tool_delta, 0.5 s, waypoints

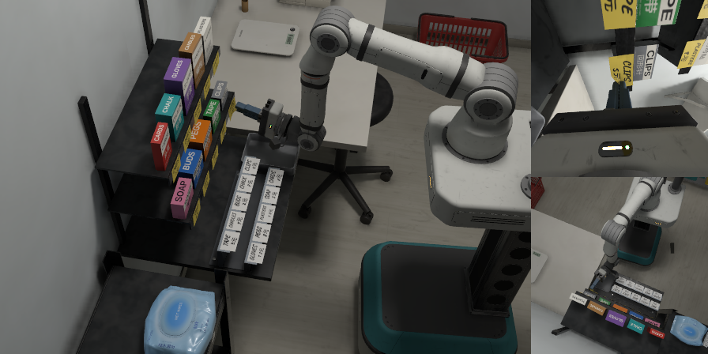R -75 1306 1378, -92 -14 37, 13 -99 -6, 0. Camera 1446, 0 76 65, 100 0 0

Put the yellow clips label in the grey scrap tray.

R502500494500500501501
